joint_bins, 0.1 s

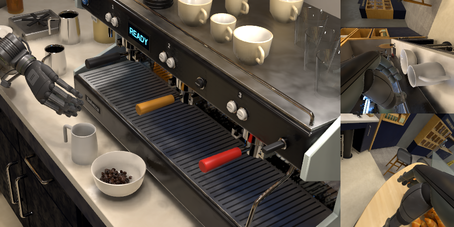R joints 41 71 119 72 -103 39, 568 -452 389, 0 0 -100, 100 0 0, 114, tips 18 -13 147, 25 124 148, 5 125 149, -15 125 145, -33 123 122. L joints 15 31 117 2 -72 -30, 672 479 147, 43 68 -59, -88 47 -9, 33, tips 18 -30 148, 25 -80 149, 5 -81 149, -15 -81 145, -33 -84 130. Torso joints 830. Camera 1886 -228 1041, -62 56 -55, 65 76 4

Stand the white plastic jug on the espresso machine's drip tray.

128 128 128 128 128 128 255 128 128 128 128 128 128 128 128 128 128 128 128 128 128 128 118 132 130 138 146 120 73 128 127 128 128 128 128 128 128 128 128 128 128 128 128 128 128
